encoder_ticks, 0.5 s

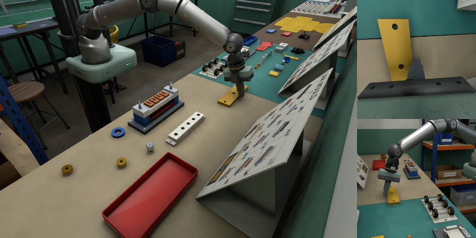R joints -15 63 0 54 2 44 -79, 775 208 23, 30 12 -95, 95 3 30, 0. Torso joints 474. Camera 1042 -588 516, -48 62 -63, 79 61 0
1877,2763,2054,2664,2073,2554,1148,0,474

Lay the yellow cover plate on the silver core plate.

1862,2810,2041,2494,2061,2831,1178,0,474
